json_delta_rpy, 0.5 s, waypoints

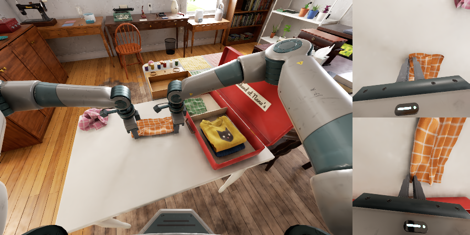R 559 2 14, 5 1 -100, 98 20 5, 12. L 525 210 14, 4 2 -100, 91 41 5, 14. Base. Head 0 48. Camera 135 1 587, 67 0 -75, 0 -100 0

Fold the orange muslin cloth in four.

{"right": {"position": {"x": 5.9, "y": 1.2, "z": -0.9}, "rotation": {"roll": 0.2, "pitch": -1.5, "yaw": 0.0}, "grip": 0.07}, "left": {"position": {"x": 5.3, "y": 2.5, "z": -1.0}, "rotation": {"roll": 0.6, "pitch": -1.5, "yaw": 0.0}, "grip": 0.07}, "base": {"forward": -0.1, "left": 0.0, "turn_left": 0.0}}
